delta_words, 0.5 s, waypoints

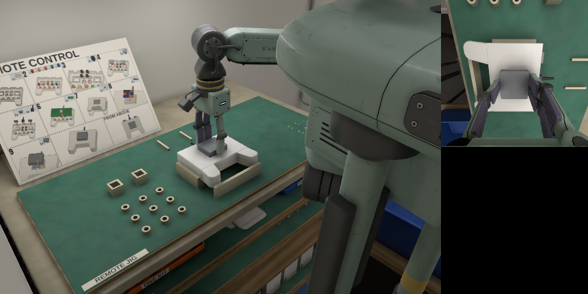R -28 460 755, 0 100 0, -65 0 76, 52. Base. Camera 551, -1 53 85, 100 1 0

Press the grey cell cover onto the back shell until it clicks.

R up 3 tipaway 0 close 9 B500500500
